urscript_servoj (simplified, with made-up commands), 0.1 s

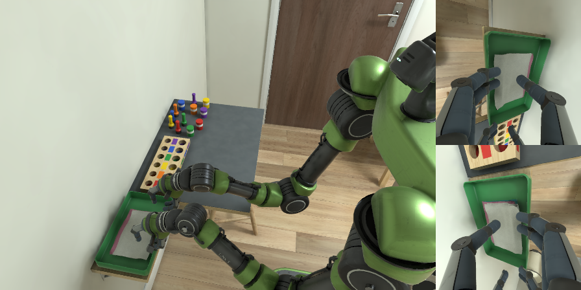R joints -19 13 108 -20 -59 -161, 651 -77 102, 42 1 -91, -91 0 -42, 26, tips 0 -22 146, 12 21 146, -12 21 146. L joints -20 13 108 -22 -58 -159, 651 75 102, 44 0 -90, 90 0 44, 26, tips 0 22 145, 12 -21 146, -12 -21 147. Torso joints 506. Base. Camera 316 559 1045, 14 -71 -69, -98 -20 0
right: servoj([-0.3335, 0.2316, 1.8857, -0.3440, -1.0337, -2.8138])
right: rq_move(202)
right: set_thumb([0.000, -0.022, 0.146])
right: set_index([0.012, 0.021, 0.146])
right: set_middle([-0.012, 0.021, 0.146])
left: servoj([-0.3466, 0.2186, 1.8885, -0.3832, -1.0063, -2.7837])
left: rq_move(202)
left: set_thumb([0.000, 0.022, 0.145])
left: set_index([0.012, -0.021, 0.146])
left: set_middle([-0.012, -0.021, 0.147])
set_torso([0.506])
set_base([0.000, 0.000, 0.0000])

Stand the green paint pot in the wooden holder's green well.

right: servoj([-0.3273, 0.2249, 1.9683, -0.3196, -1.1192, -2.8515])
left: servoj([-0.3528, 0.1852, 1.9819, -0.3874, -1.0396, -2.8007])
left: set_index([0.012, -0.021, 0.147])
left: set_middle([-0.012, -0.022, 0.146])
